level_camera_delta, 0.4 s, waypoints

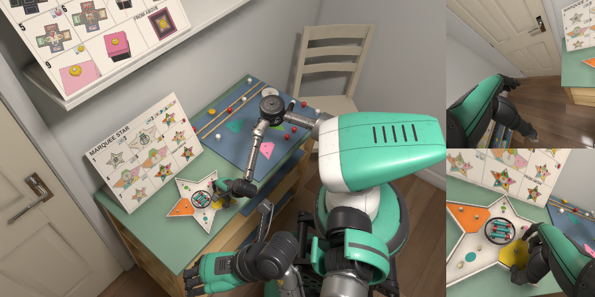R -19 1134 652, -15 99 -8, -45 0 89, 40, tips 15 11 116, 15 87 118, 6 45 65, -10 42 57, -22 41 52. L -13 731 225, 0 100 0, 100 0 -7, 96, tips 15 12 123, 21 -106 124, 4 -106 125, -13 -107 122, -28 -104 102. Base. Camera 1158, 0 78 62, 100 0 0

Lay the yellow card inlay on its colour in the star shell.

R500500500500500500501t500499502i500501502m500500500r500500500l500500500 L500500500 B500500500
